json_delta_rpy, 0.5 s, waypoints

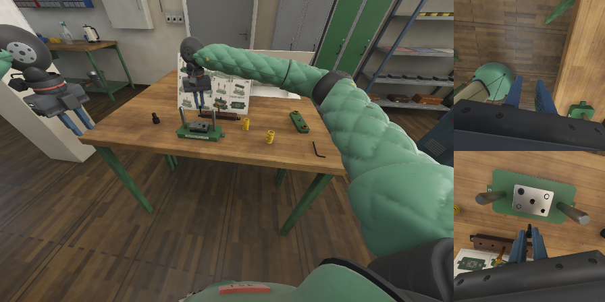R 798 -34 984, 0 -1 -100, -5 100 -1, 12. L 623 340 1030, 0 0 -100, 86 -50 0, 26. Camera 143 -15 1308, 71 -16 -69, -21 -98 0

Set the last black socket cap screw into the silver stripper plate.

{"right": {"position": {"x": -18.9, "y": 34.6, "z": 3.8}, "rotation": {"roll": 0.2, "pitch": 0.1, "yaw": 36.2}, "grip": 0.00}, "left": {"position": {"x": -0.1, "y": 0.0, "z": 0.1}}}
